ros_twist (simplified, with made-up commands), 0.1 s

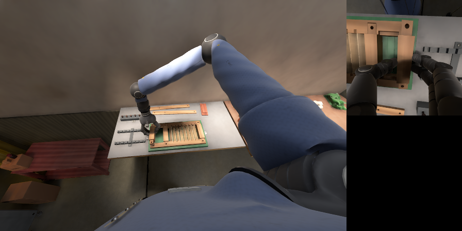R 619 14 78, -19 -4 -98, 17 98 -7, 31, tips 0 -27 176, 15 27 177, -15 27 177. Base. Head -15 50. Camera 131 -24 838, 61 -16 -77, -26 -97 0

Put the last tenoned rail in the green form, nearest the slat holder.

twist: {linear: {x: 0.002, y: -0.016, z: -0.015}, angular: {x: 0.01, y: -0.10, z: -0.05}}
gripper: {position: 0.017}
thumb: {thumb_x: 0.000, thumb_y: 0.000, thumb_z: 0.000}
index: {index_x: 0.000, index_y: 0.000, index_z: 0.000}
middle: {middle_x: 0.000, middle_y: 0.000, middle_z: 0.000}
cmd_vel: {linear: {x: 0.000, y: 0.000}, angular: {z: 0.00}}
head: {pan: 0.00, tilt: 0.00}
